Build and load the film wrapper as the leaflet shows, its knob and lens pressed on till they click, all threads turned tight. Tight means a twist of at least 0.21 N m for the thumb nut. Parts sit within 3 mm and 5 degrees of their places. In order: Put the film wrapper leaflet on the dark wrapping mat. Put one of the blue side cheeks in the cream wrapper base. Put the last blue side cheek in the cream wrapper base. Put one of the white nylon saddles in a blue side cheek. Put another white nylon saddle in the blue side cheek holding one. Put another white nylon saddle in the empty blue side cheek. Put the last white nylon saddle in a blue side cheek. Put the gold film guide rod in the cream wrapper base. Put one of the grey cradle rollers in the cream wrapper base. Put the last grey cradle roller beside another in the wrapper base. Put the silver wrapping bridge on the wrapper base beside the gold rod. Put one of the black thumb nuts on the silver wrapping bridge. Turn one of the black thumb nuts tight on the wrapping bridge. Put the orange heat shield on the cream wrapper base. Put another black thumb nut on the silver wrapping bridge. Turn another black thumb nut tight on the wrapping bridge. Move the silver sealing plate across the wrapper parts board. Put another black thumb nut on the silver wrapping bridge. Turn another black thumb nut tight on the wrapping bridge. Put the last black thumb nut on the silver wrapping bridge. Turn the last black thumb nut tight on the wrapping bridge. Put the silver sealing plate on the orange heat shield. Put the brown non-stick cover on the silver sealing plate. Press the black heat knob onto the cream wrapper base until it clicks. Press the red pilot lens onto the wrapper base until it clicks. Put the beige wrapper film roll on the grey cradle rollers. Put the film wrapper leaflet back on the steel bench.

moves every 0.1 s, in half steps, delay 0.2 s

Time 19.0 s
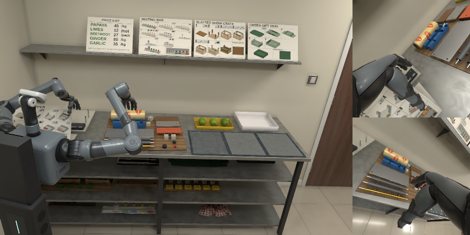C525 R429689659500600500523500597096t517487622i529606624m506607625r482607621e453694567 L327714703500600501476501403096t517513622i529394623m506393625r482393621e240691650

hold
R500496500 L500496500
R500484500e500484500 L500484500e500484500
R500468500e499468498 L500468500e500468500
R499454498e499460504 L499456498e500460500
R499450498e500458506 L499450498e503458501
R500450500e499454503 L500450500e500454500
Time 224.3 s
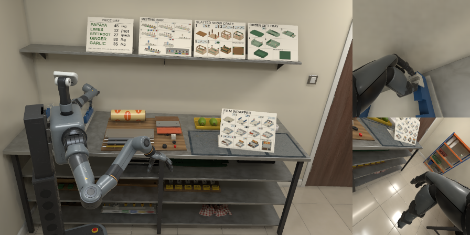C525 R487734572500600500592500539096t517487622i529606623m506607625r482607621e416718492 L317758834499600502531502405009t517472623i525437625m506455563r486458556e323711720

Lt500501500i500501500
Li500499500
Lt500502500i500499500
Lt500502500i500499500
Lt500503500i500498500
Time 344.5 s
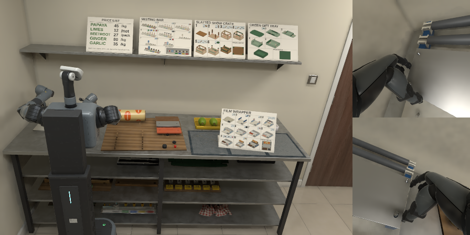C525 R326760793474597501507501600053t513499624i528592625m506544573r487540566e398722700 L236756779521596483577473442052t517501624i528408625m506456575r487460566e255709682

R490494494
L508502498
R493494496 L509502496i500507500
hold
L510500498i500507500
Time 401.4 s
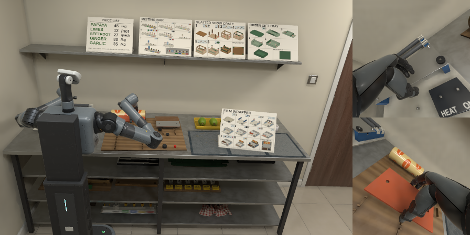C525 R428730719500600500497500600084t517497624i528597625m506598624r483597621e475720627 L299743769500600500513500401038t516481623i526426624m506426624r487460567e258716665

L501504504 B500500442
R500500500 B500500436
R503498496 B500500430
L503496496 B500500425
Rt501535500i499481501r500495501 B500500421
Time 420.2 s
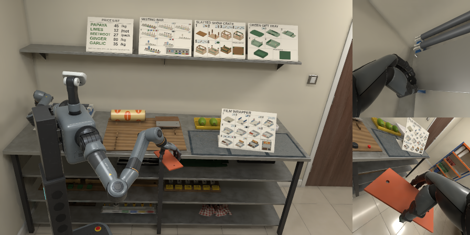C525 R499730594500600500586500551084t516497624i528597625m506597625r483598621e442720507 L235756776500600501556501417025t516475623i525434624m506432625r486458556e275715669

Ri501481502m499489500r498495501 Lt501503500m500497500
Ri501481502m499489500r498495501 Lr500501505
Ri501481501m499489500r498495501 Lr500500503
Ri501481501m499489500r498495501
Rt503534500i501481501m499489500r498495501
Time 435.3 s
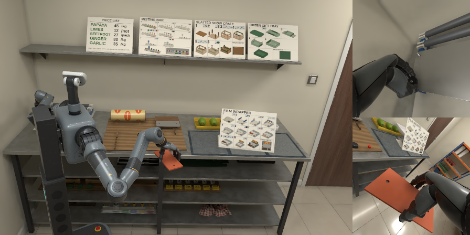C525 R499730594500600500586500551084t517497624i528597625m506598625r483598622e442720507 L234757776500600500561500421020t518474623i525438624m506437625r487459558e276715671

Ri502481502m498489500r497495501 L500498500500542500500t499480494i499510497r500499499e502502506
Ri502481502m498489500r497495500 L500498500500526498500t497477493i499512496m500512495r500499499
Rt501534501i502481502m498489500r497495500 Lt497474491i499513495m500513494
Ri502480501m498489500r497495500 Lt497473490i499514495
Ri502480501m498489500r498494501 Li499513495m500514493
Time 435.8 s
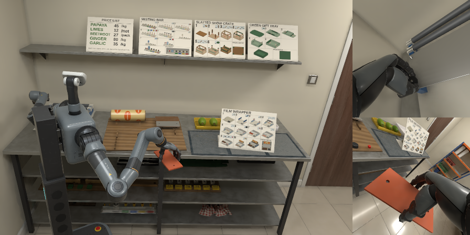C525 R499730594500600500586500551084t517497624i528597625m506598625r483598622e442720507 L234757776501600499532499405019t520474623i525438624m506438624r486457557e276714671

Ri502481501m498489500r498494501
Ri502481501m498490500r498494501
Ri502482502m498490500r497495501
Ri502481502m498490500r497495501
Ri502481502m498490500r497495501
Ri502481501m498490500r497495501 Lt497473491
Ri502481501m498490500r497495501
Ri502481501m498490500r497495500
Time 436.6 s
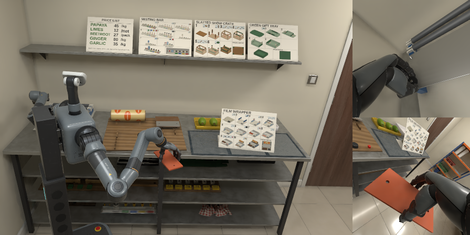C525 R499730594500600500586500551084t516496624i528597625m506597625r483598622e442720507 L234757776501600499532499405019t519474623i525438624m506438624r486457556e276714671

Ri502481501m498490500r497496500 L498498500500512500500
Ri502481502m498490500r497496500 L500498498500528500500
Ri502481502m498490500r497494501 L500498498500540500500
Ri502481502m498490500r497494501 L498498498500542500500
Ri502481501m498490500r497494501 L500496500500532500500
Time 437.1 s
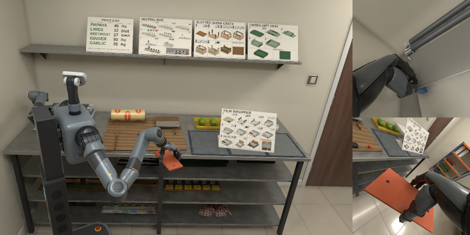C525 R499730594500600500586500551084t516496624i528597625m506597625r483598621e442720507 L234757776500600499523499403019t518474623i525439624m506438624r486457556e276713672

Rt502534500i502481501m498490500r497495501 L500496500500516500500
Ri502481501m498490500r497495501 Lt497472490i499512496
Ri502481501m498490500r497495501
Ri502481502m498490500r497495501 Lt498474492i499511497m500514494
Ri502481502m498490500r497495501 L498498500t498487496i500505498m500507497
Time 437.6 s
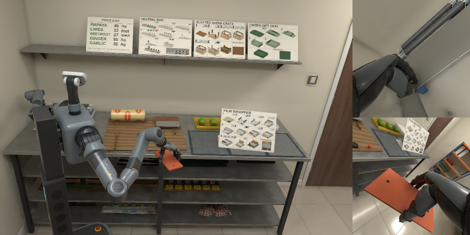C525 R499730594500600500586500551084t516496624i528597625m506597625r483598622e442720507 L234757776500600499501499400019t518474623i525439624m506438624r486457556e276711675

Ri502481502m498489500r497495500 Lt500501500i500500499m500501500
Ri502480502m498489500r497495500 Li500499500m500499500
Ri502480501m498489500r497495500 Lt499501500i500499500m500498500
Ri502480501m498489500r497494501 Lt499501500i500498500m500498500
Ri502481501m498489500r497494501 Lt499502500i500497500m500497500
Rt503534501i502481502m498489500r497494501 Lt499507500i501491500m500490500r500502504
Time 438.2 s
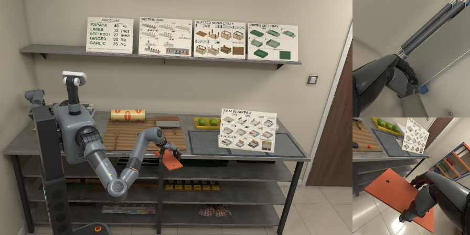C525 R499730594500600500586500551084t516497624i528597625m506598625r483598621e442720507 L234757776500600499501499400024t519477624i525437624m506437625r486457556e276711675

Ri502481502m498489500r497494501 Lt499506500r500503506
Ri502481502m498489500r497495501 Lt499503500i501493500r500502508
Ri502481501m498489500r497495501 Lt499499500
Ri502481501m498489500r497495501 Lr500500504
Ri502481501m498489500r497495500
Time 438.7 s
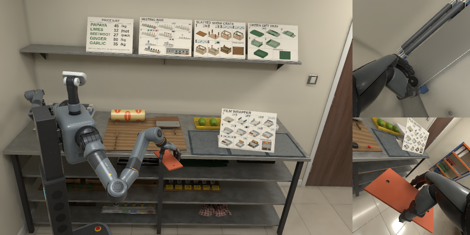C525 R499730594500600500586500551084t517496624i528597625m506597625r483597622e442720507 L234757776500600499500499400039t517483624i526428624m506427625r487460562e276711675

Ri502481502m498490500r497496500 Lr500500502
Ri502481502m498490500r497496500
Rt501534501i502481502m498490500r497494501
Rt501533500i502480501m498489500r497494501
Ri502480501m498489500r497494501
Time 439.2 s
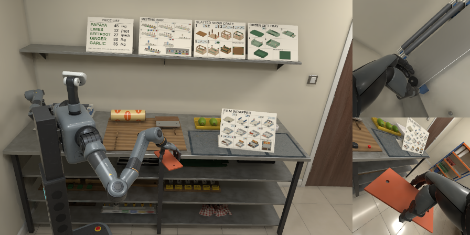C525 R499730594500600500586500551084t517497624i528597625m506598625r483598621e442720507 L234757776500600499500499400038t517481624i526426624m506426625r487460567e276711675

Ri502481501m498489500r497495501
Ri502481502m498490500r497495501
Ri502481502m498490500r497495501
Ri502481502m498490500r497495501
Ri502481502m498490500r497495500
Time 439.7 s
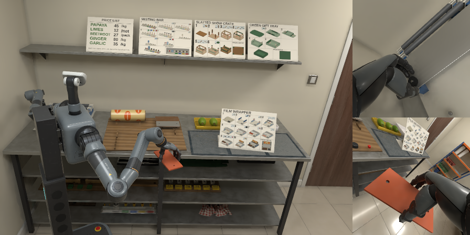C525 R499730594500600500586500551084t517496624i528597625m506597625r483597622e442720507 L234757776500600499500499400038t517481624i526426624m506426625r487460567e276711675

Ri502481501m498490500r497495500 L500502500500492500500
Ri502481501m498490500r497495500 L498502500500462500500
Ri502481501m498490500r497494501 L498500500500430500500
Ri502481502m498490500r497494501 L500500498500418500500
Ri502481502m498490500r497494501 L500500500502416502500
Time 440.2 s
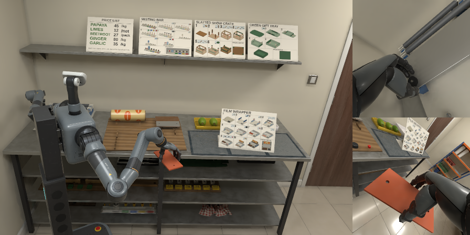C525 R499730594500600500586500551084t517496624i528597625m506597625r483597621e442720507 L234757776500600499513499401038t517481624i526426624m506426625r487460567e276712673

Ri503481502m498490500r497495501 L500502502500414502500
Ri502481501m498490500r497495501 L498502502500414500500
Ri503481501m498490500r497495501 L498500502500416500500
Ri503481501m498490500r497495501 L498498500500424502500
Ri503481502m498490500r497495501 L500498500500454502500
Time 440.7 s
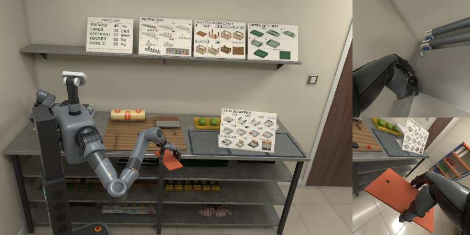C525 R499730594500600500586500551084t517496624i528597625m506597625r483597622e442720507 L233757776501600500579499439038t517481624i526426624m506426625r487460567e278717674

Ri503481502m498490500r497495500 L500500500498484500500
Ri503481502m498490500r497496500
Ri503481502m498490500r497496500
Ri503481501m498490500r497494501 L500500498500500500500
Ri503481501m498490500r497494501 L500500500
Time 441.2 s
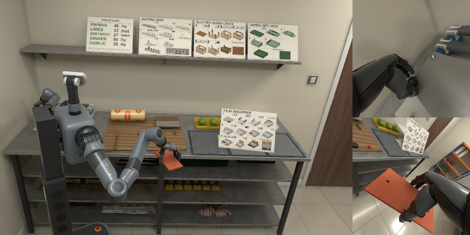C525 R499730594500600500586500551084t517496624i528597625m506597625r483598621e442720507 L233757776501600500596499471038t517481624i526426624m506426625r487460567e282718681

Ri503481501m498490500r497494501
Ri503481502m498490500r497495501 L502502498
Ri503481502m498490500r497495501
Ri503481502m498490500r497495501
Ri503481502m498490500r497495501
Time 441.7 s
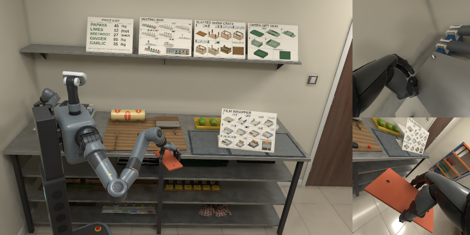C525 R499730594500600500586500551084t517496624i528597625m506597625r483597622e442720507 L233757776501600500596499471038t517481624i526426624m506426625r487460567e282718681

Ri503481502m498490500r497495500
Ri503481501m498490500r497495500
Ri503481501m498490500r497495500 Lt500497500i500502500m500503500
Ri503481501m498490500r497494501 Lt500495500i500504500m500505500
Ri503481502m498490500r497494501 Lm500505500
Ri503481502m498490500r497494501 Lt500495500i500504500m500505500
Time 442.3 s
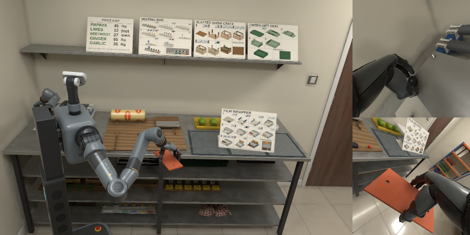C525 R499730594500600500586500551084t517496624i528597625m506597625r483597621e442720507 L233757775501600500596499471038t517481624i526426624m506426625r487460567e282718681

Ri503481502m498490500r497495501 Lt500496500i500504500m500505500
Ri503481502m498490500r497495501 Lt500496500m500505500
Ri503481501m498490500r497495501 Lt500501500i500504500m500505500
Ri503481501m498490500r497495501 Li500504501m500505500
Ri503481501m498490500r497495501 Lm500501500
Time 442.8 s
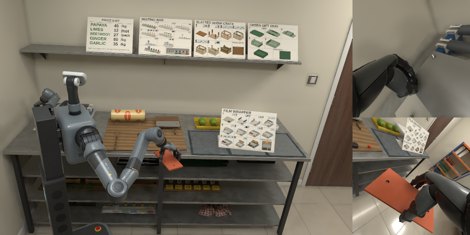C525 R499730594500600500586500551084t517496624i528597625m506597625r483598622e442720507 L234757775501600500596499471025t517475624i525433624m506435625r487460567e282718681

Ri503481502m498490500r497495500 Li500505500
Ri503481502m498490500r497496500 Lt501490498i500503499m500504498r500500499
Ri503481502m498490500r497496500 Lt502479495i499508497m500510496r500500497
Ri503481502m498490500r497494501 Lt503470490i499513495m500514494
Ri503481502m498490500r497494501 Lt503474492i499512496m500512495r500500497
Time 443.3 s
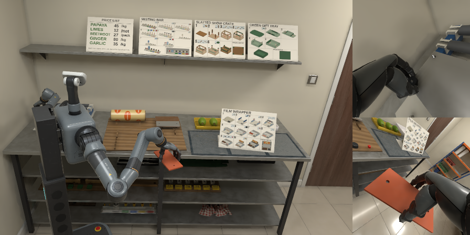C525 R499730594500600500586500551084t517496624i528597625m506597625r483598621e442720507 L233757775501600500596499471023t517476624i525436625m506437625r487460567e282718681

Ri503481501m498490500r497494501 Lt503474492i499513496m500513495r500500497
Ri503481501m498490500r497495501 Lt503474491i499514495r500500497
Ri503481501m498490500r497495501 Lt504473491m500513494r500500497
Ri503481502m498490500r497495501 Lt504472491r500500497
Ri503481502m498490500r497495501 L500500500t504472490m500514494
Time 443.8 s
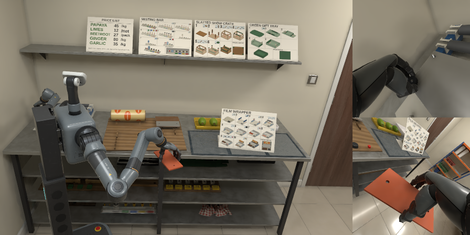C525 R499730594500600500586500551084t517496624i528597625m506597625r483597622e442720507 L233757775501600500596499471020t516474623i525436625m506439625r487460562e282718681

Ri503481502m498490500r497495500 L500500500500504500500t504471490i499515495r500499497
Ri503481502m498490500r497495500 L500500500500522500500
Ri503481502m498490500r497495500 L502500500500538500500
Ri503481501m498490500r497494501 L502500500500544500500t503470489r500499499
Ri503481501m498490500r497494501 L502502500500546500500
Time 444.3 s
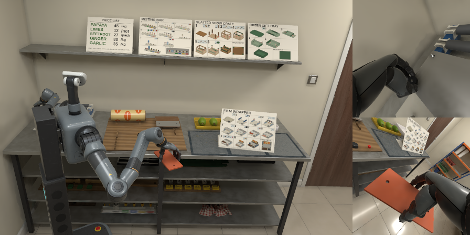C525 R499730594500600500586500551084t517496624i528597625m506597625r483597621e442720507 L233757775500600500594499465019t517474623i525436625m506439624r487459558e281718679

Ri503481501m498490500r497494501 L502502502500548500500
Ri503481502m498490500r497495501 L502502502500544498500t497472490i499517494r500499500
Ri503481502m498490500r497495501 L502502502500526498500
Ri503481502m498490500r497495501 L504502504500510500500t493472490i499518494m500511495
Ri503481502m498490500r497495501
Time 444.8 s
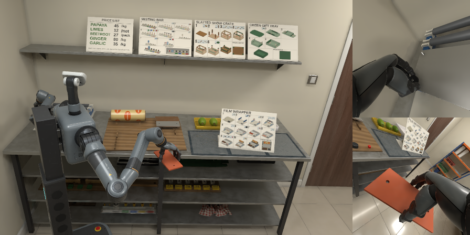C525 R499730594500600500586500551084t517496624i528597625m506597625r483597622e442720507 L233757775500600500572500430018t524472623i525435625m506441624r486458557e278718672

Ri503481501m498490500r497495501
Ri503481501m498490500r497495501 Lt496480494i499513496m500507496
Ri503481501m498490500r497495500 Lt498494499i500504499m500502499
Ri503481502m498490500r497496500 Lt500501500i500499500m500499500
Ri503481502m498490500r497496500 Lt500501500i500499500m500499500
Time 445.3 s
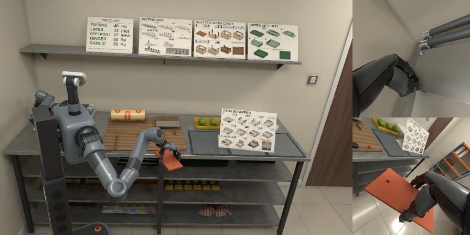C525 R499730594500600500586500551084t517496624i528597625m506597625r483598622e442720507 L233757775500600500569500428018t524472623i525435625m506441624r486457557e277718671

Ri503481502m498490500r497495501 L504502504t499502500i500498500m500498500
Ri503481502m498490500r497494501 Lt499502500i500498500m500497500
Ri503481502m498490500r497494501 Lt498506500i501494500m500491500r500501502
Ri503481501m498490500r497495501 Lt495508500i501491500m500483500r500501505
Ri503481501m498490500r497495501 Lt495505500i501491500m500483500r500501505
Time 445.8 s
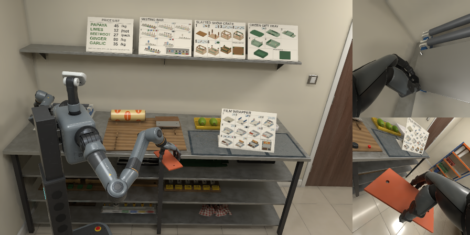C525 R499730594500600500586500551084t517496624i528597625m506597625r483598622e442720507 L233757775500600500569500427022t524475624i525432625m506440624r486457557e277718671

Ri503481501m498490500r497495501 Lt495502500i501493499m500491500r500501505
R500498502i503481502m498490500r497495500 L496500498m500499500r500501505
Ri503481502m498490500r497496500 Lt498499500m500503500r500501504
Ri503481502m498490500r497495500 L496500498m500500501r500501503
Ri503481502m498490500r497494501 Lt500494499i500502500m500501500r500500501
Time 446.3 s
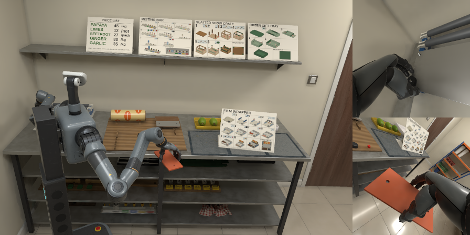C525 R499730594500600500586500551084t517496624i528597625m506597625r483597622e442720507 L234757776500600500568500427042t518481624i526422624m506423624r487459564e278718672

R500500500i503481502m498490500r497494501 Lt499500500i500502501m500502500r500500501
Ri503481501m498490500r497494501 L500500500i500501501m500501500
Ri503481501m498490500r497495501 L502496500t500496499i500502500m500503499r500500499
R500498498i503481501m498490500r497495501 L504484502t500501500i500503500m500501500r500501500
Ri503481502m498490500r497495501 L502470502r500501500
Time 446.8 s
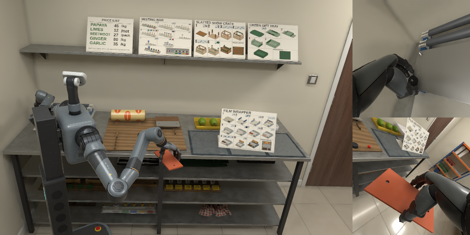C525 R499730594500600500586500551084t517496624i528597625m506597625r483597622e443720507 L233757775500600500568500427039t517479623i526423625m506425625r487460567e278718671

R500500498i503481502m498490500r497495501 L500458502r500500501
Ri503481502m498490500r497495501 L500456500
Ri503481502m498490500r497495500 L502464500
Ri503481502m498490500r496496500 L500478500
Ri503481501m498490500r497496500 L498490500
